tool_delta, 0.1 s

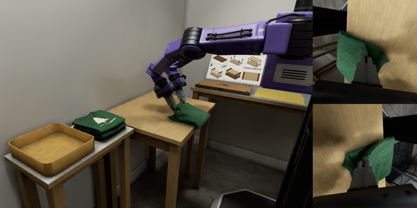R 164 354 1055, 36 86 -37, 75 -50 -43, 4. L 102 354 945, 50 86 -12, -75 50 44, 4. Base. Camera 1149, 1 34 94, 100 -4 0

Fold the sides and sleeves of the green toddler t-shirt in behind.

R501490506500500500496 L501510507500500500496 B500500500
